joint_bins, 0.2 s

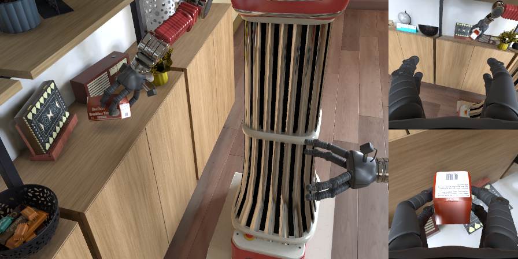R joints -34 15 14 124 -15 -70 16, 263 -496 82, 34 -55 -76, 89 -7 45, 56, tips 18 -36 146, 18 36 147, -18 36 147, -18 -36 147. L joints 25 40 -73 64 -10 60 136, 382 120 56, 13 -99 -7, -98 -14 12, 126, tips 18 74 147, 18 -74 147, -18 -74 147, -18 74 147. Torso joints 550. Camera 1128 127 740, -74 -31 -60, -32 94 -9

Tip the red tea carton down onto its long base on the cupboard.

135 134 115 121 114 113 115 84 128 128 128 128 128 128 128 128 128 128 128 128 128 128 128 128 128 128 128 255 128 128 128 128 128 128 128 128 128 128 128 128 128
